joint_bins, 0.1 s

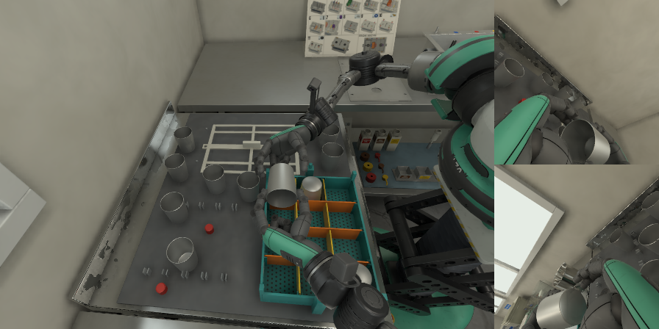R joints 71 54 -67 122 33 -16 138, 518 36 205, 0 100 1, 99 1 -17, 74, tips 15 2 124, 23 92 126, 6 92 126, -10 40 66, -22 39 59. L joints 58 77 -53 122 141 -13 35, 519 109 207, 1 -100 0, -98 -1 18, 51, tips 14 -14 124, 24 -79 126, 6 -80 125, -10 -43 56, -22 -42 50. Torso joints 177. Base. Camera 533 397 624, 11 -66 -74, -99 -9 -7

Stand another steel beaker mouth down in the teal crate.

127 126 129 127 127 128 128 142 128 130 128 128 126 128 128 126 128 128 128 128 128 128 128 128 128 128 128 128 128 128 95 128 128 128 128 128 128 128 128 128 128 128 128 128 128 128 128 128 128 128
